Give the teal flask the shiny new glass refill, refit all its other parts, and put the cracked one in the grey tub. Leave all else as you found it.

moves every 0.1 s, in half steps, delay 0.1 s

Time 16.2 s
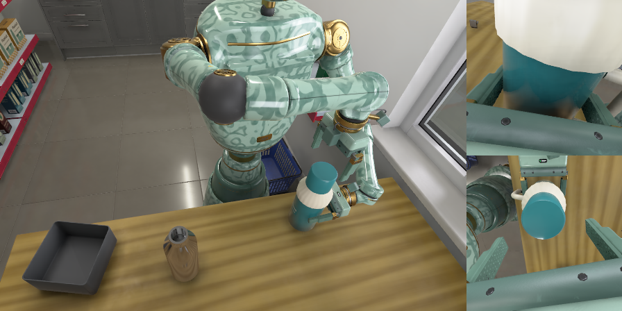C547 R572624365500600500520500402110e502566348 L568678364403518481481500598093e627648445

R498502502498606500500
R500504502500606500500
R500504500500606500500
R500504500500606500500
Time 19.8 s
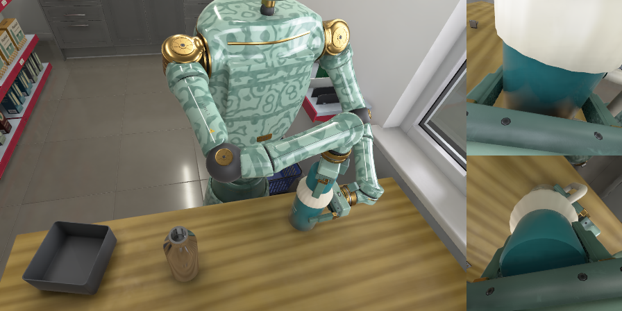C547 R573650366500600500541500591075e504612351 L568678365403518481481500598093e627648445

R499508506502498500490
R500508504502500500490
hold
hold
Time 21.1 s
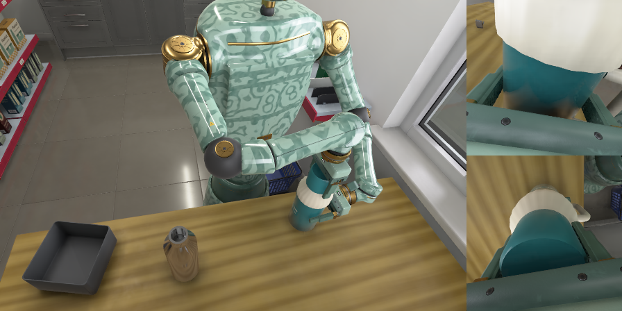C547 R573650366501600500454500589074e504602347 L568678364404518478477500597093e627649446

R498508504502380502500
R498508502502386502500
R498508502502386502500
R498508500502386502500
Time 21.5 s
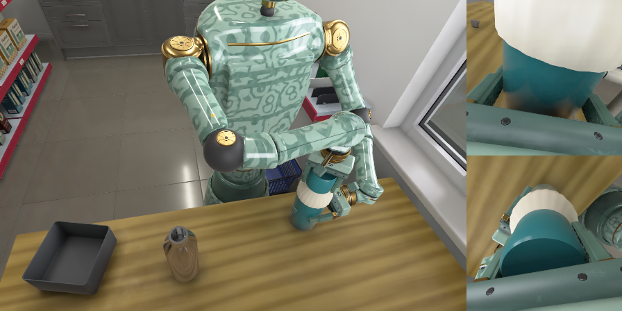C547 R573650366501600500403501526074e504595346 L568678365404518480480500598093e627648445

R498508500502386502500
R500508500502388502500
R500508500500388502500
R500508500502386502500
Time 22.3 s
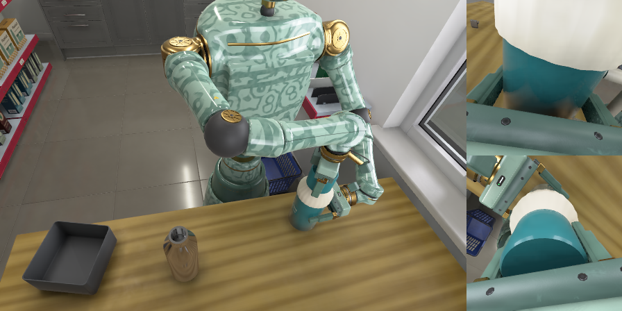C547 R573649366501600500477500403074e504583346 L568678365403517481480500598093e627648445

R500508500500388502500e504490502
R500508500502388502500e504490502
R500508500502386502500
R500508500500386502500
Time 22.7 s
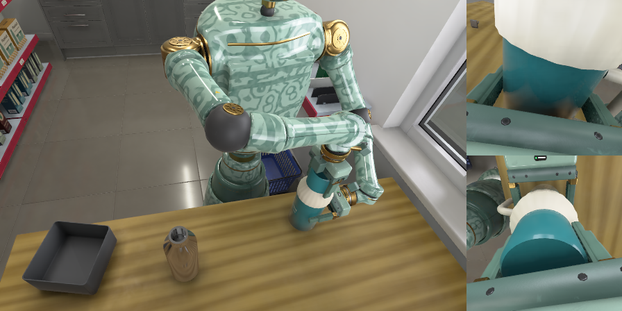C547 R573649366501600500554500416074e505579346 L568678365403518481480500598093e627648445

R500508500500386502500
R500508502500386502500
R500508502500388502500
R500508502500388502500
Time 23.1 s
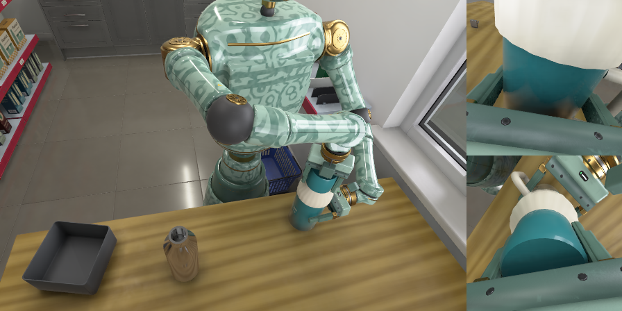C547 R573649366501600500598499479074e506575347 L568678365403518481480500598093e627648445

R498508500502386502500
R498508502500386502500
R498508502500386502500
R498508500500386502500
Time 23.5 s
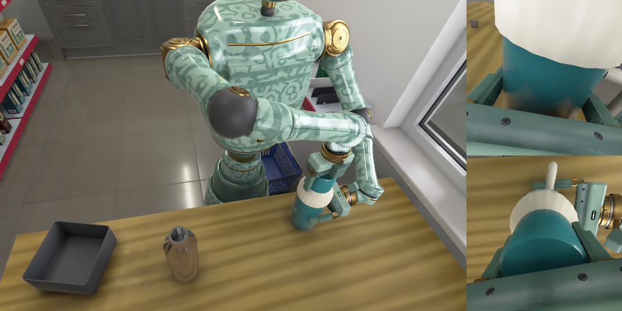C547 R573649366501600500588499547074e506573348 L568678365403518481480500598093e627648445

R498508500500390502500
R498508500500406502500
R498508500500426502528
R496508500500456502500
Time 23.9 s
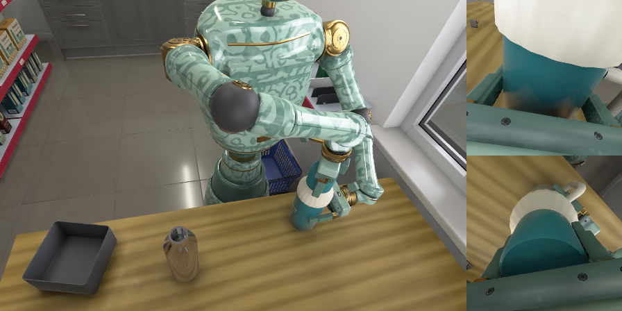C547 R573649366500600500531500595086e507570349 L568678365403518481481500598093e627648445

hold
R500500500500496500500
R500498502500504500500
R500498502500526500500
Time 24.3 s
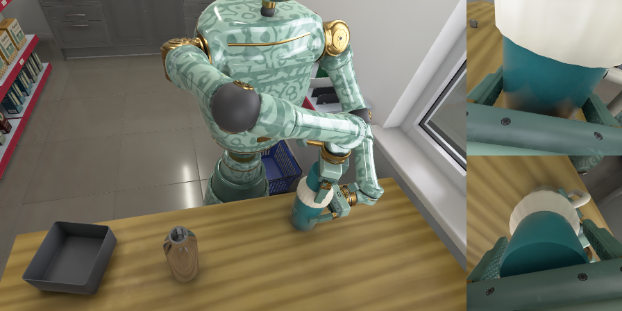C547 R573650366500600500524500597102e507570349 L568678364403518481481500598093e627648445

R498500500500552500500
R498500500500580500500
R500500502498600500500
R500500502498608500500e496516496
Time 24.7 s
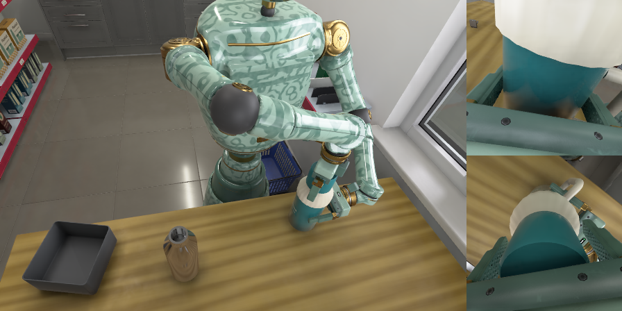C547 R573650366500600500562500579102e507571348 L568678364403518481481500598093e627648445

R500500502500610500500
R500500500500610500500
R500498500498610500500
R500498500498610500500
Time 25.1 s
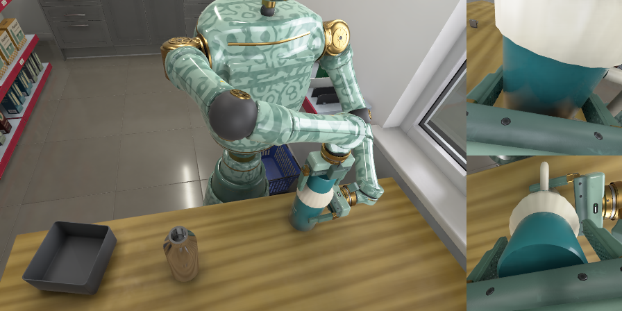C547 R573650366500600500600500502102e507574348 L568678364403518481481500598093e627648445

R498500502500610500500
R500500502500610500500e496522496
R500500502498610500500
R500500502498608500500
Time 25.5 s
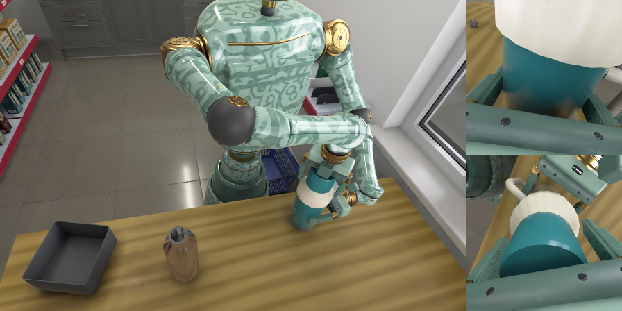C547 R573650366500600500571500430102e506578347 L568678364403518481481500598093e627648445

R500500502498608500500
R500500502500610500500
R500500500500610500500
R498500500498610500500e496526498
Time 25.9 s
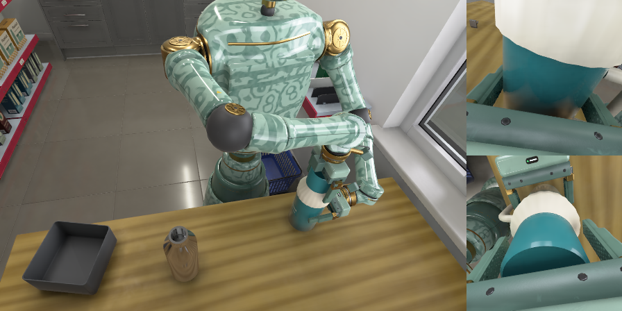C547 R573650366500600500500500400102e505582346 L568678364403518481481500598093e627648445

R500500502498610500500
R500500502498610500500
R500500500500608500500
R500498502500608500500
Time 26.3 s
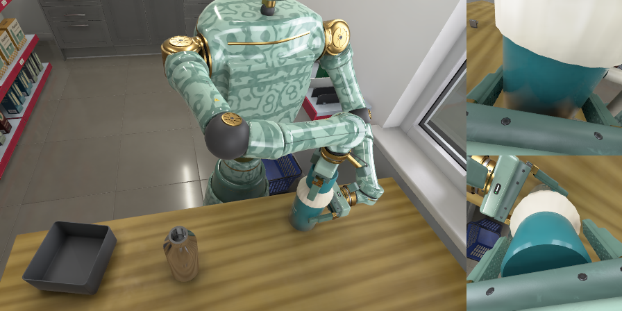C547 R573650366500600500429500429102e504587346 L568678364403518481481500598093e627648445

R500498502498610500500
R500500502498610500500e500534502
R500500502500608500500
R498500502500608500500
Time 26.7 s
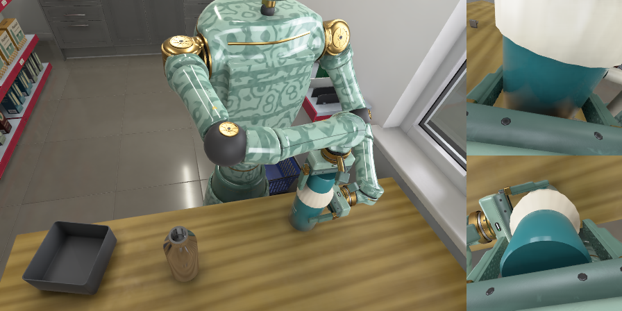C547 R573650366500600500400500500102e504593346 L568678364403518481481500598093e627648445

R500500500498610502500
R500500502498610502500
R500498502500608500500
R500500502500608500500
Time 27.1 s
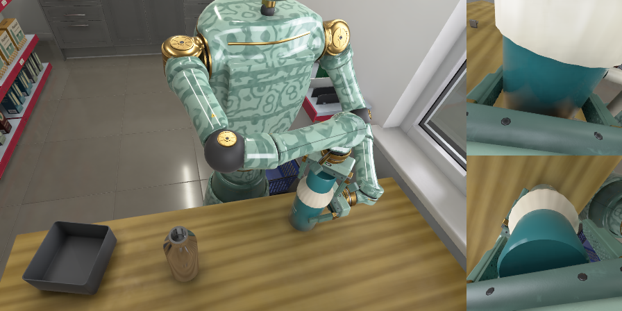C547 R573650366500600500430500571102e504599347 L568678364403518481481500598093e627648445

R500500500498610500500
R500500502498610500500
R500498502498606500500
R500500502500592500500
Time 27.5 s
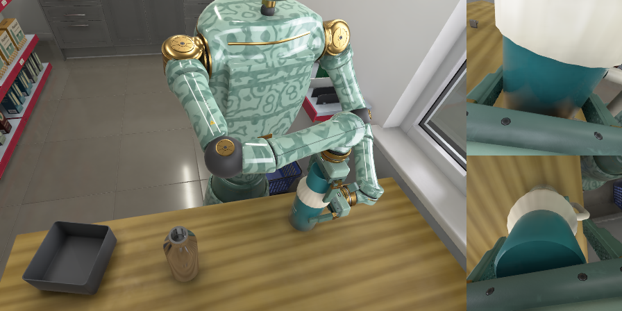C547 R573650366500600500501500600102e504605348 L568678364403518481481500598093e627648445

R500500500500572500500e503530510
R500500500500540500500
R500500500500514500500
hold
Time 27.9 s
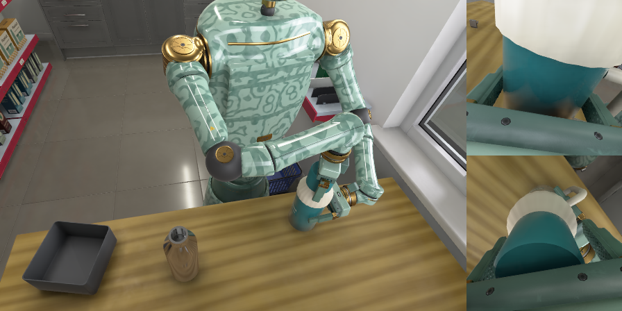C547 R573650366500600500535500594102e504609350 L568678364403518481481500598093e627648445

R500498502500498500460
R498498502500498500460
R500498502500500500460
R500508504502500500490
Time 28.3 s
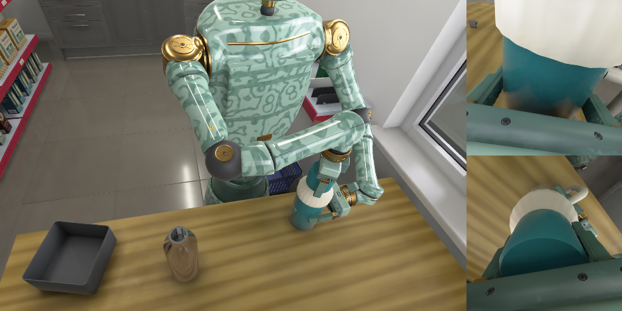C547 R573649366501600499534500594074e504608350 L568678365403518481481500598093e627648445

R500508504502500500490
R500508504502498500490
hold
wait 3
R500508504502474502500
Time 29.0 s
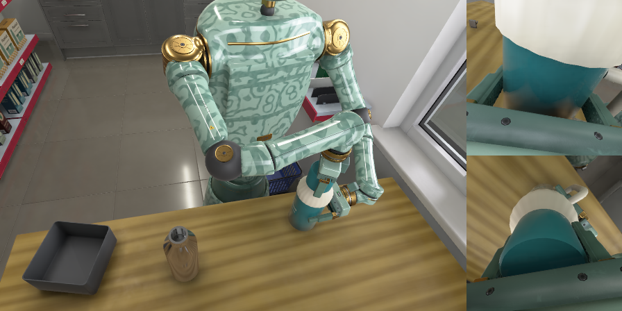C547 R573649366501600500534500594074e504608349 L568678365403518481481500598093e627648445

R500508504502444502500
R500508504502416500500
R498508504502398500500
R500508504502390502500
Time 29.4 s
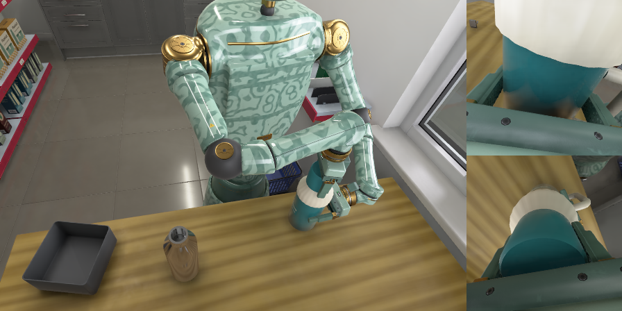C547 R573649366501600500492500600074e504604348 L568678365403518481481500598093e627648445

R500508504502388502500
R498508502502388502500
R498508502502388502500
R498508502502388502500
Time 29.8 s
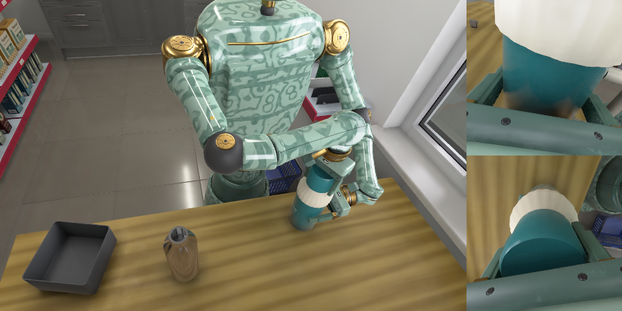C547 R573649366501600500424501565074e504597346 L568678365403518481481500598093e627648445

R498508500502388502500
R498508500502388502500
R500508500502388502500e506480501
R500508500500388502500e504482500
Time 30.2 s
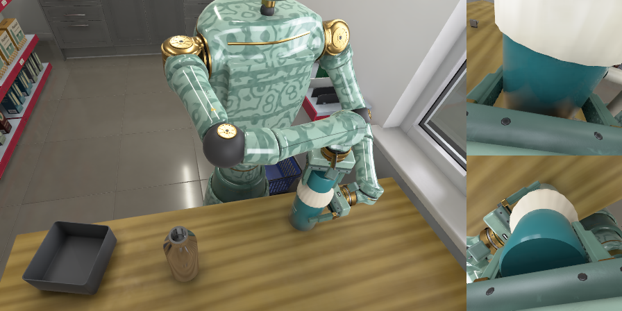C547 R573649366501600500400501492074e504591346 L568678365403518481480500598093e627648445

R500508500500388502500
R500508498502386502500
R500508498502386502500
R500508500500388500500
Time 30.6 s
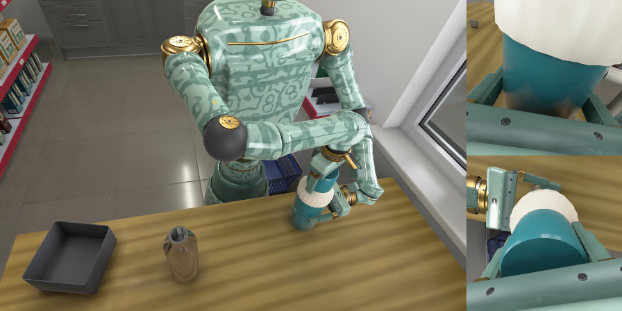C547 R573649366500600500436500423074e504585346 L568678365403517481480499598093e627648445

R500508500500388500500
R500508500500388500500
R502508500500388500500
R502508500500388502500
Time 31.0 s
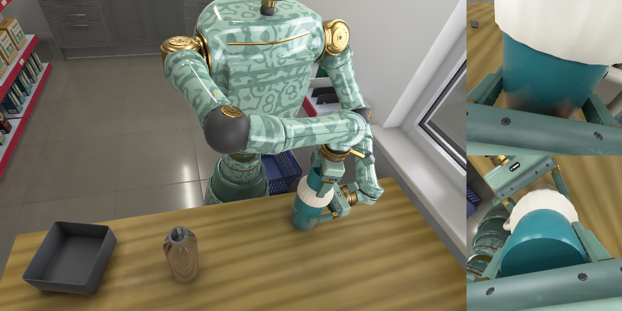C547 R573648366501600500500500400074e504581346 L568678365403518481480500598093e627648445

R502508500500388500500
R500508500502388500500
R500508500502386500500
R502508502500386500500
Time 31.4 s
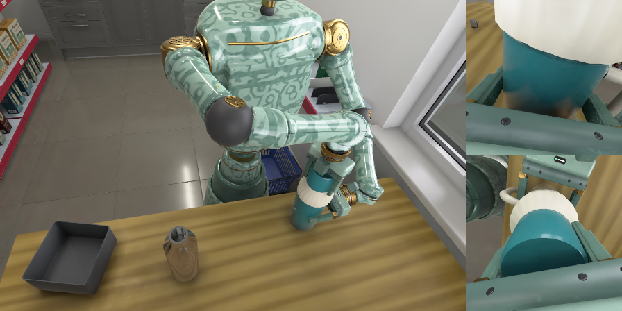C547 R573648366500600500577500437074e505576347 L568678365403518481480500598093e627648445

R502506502500388500500
R500506502500388500500
R500506502502388500500
R500506502500388500500
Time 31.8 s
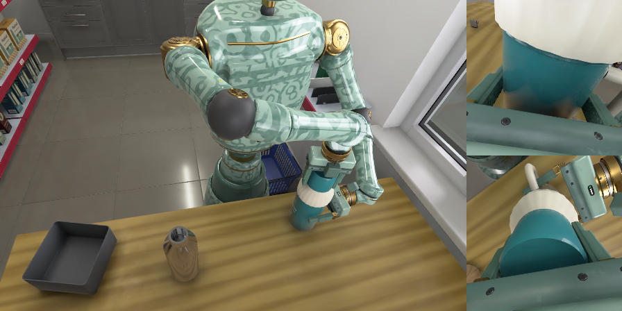C547 R573648366501600500599499511074e506572348 L568678365404518481480500598093e627648445

R500506502500388500500e506498503
R500506502502388502500
R498506502502390502500
R498506502500404500500
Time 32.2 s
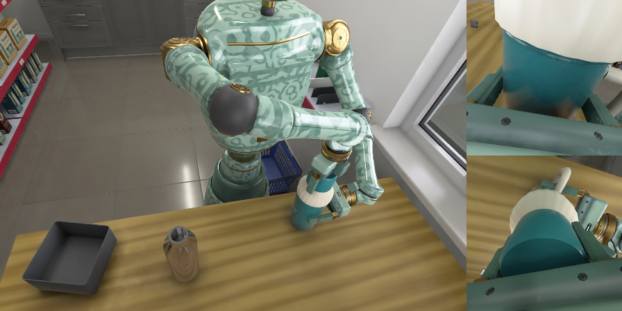C547 R573648366500600500563500578074e507571348 L568678365403518481481500598093e627648445

R498506502500426500500
R498502500500456502500
R498496500
R498492500
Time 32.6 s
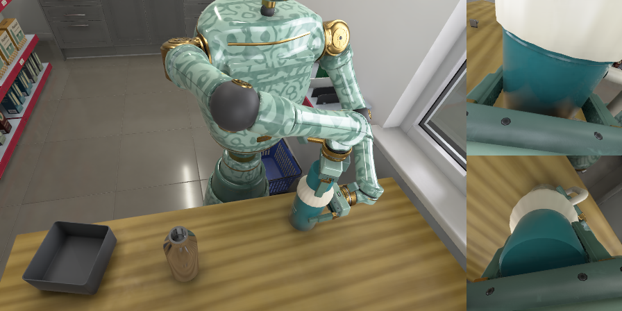C547 R573648366500600500524500597074e507569349 L568678365403518481481500598093e627648445

R498488502
R498490502
hold
hold
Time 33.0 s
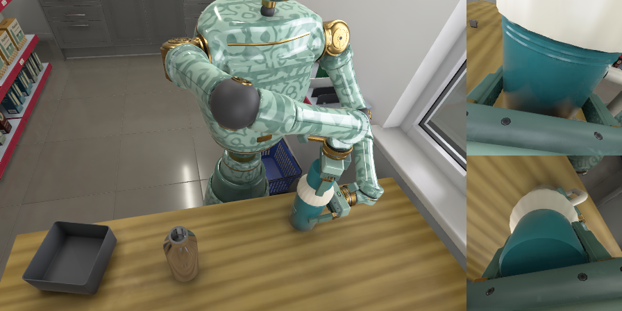C547 R573647366500600500523500597074e507568349 L568678364403518481481500598093e627648445

hold
R500490500
R500478500
R500456500
R498438500500502500500
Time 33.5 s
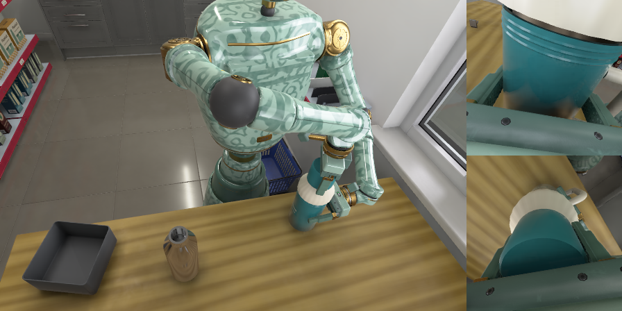C547 R573644366500600500523500597074e506566349 L568678364403518481481500598093e627648445

R495418493500512500500e483446510
R486412482500522500500e471442509
R465436458500528500500
R443472435502530500500
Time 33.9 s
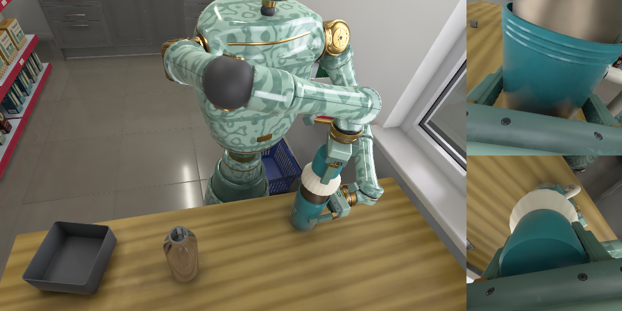C547 R571628364500600499533501594074e500556350 L568678364403518481481500598093e627648444

R433500422502530500500
R431514419500530500500
R434526424498530500500
R438538428500530502500
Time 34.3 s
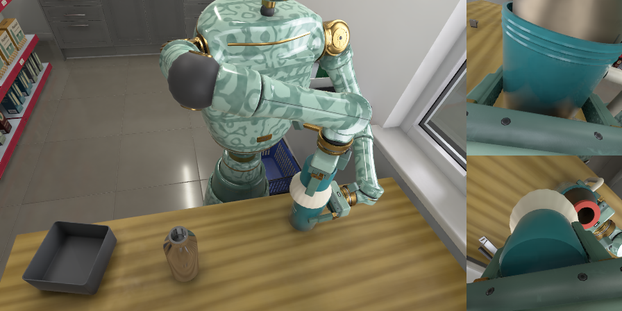C547 R557628347501600500553500585074e485557345 L568678364403518481481500598093e627648445

R445558439500528502500
R455576450500530500500
R472592466498530500500
R484600480498530500500
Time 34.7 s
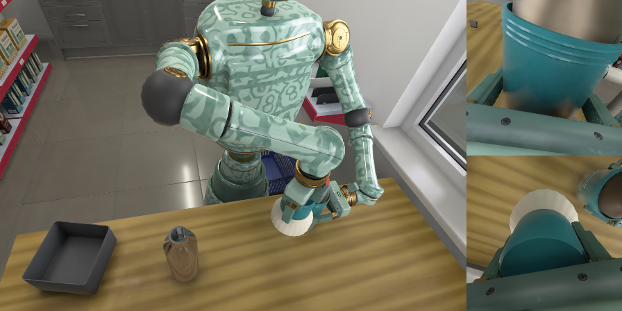C547 R547642335500600501570499571074e478566342 L568678364403518481481500598093e627648445

R493604493498528500500
R496604500500526500500
R500604502500516500500
R502602502
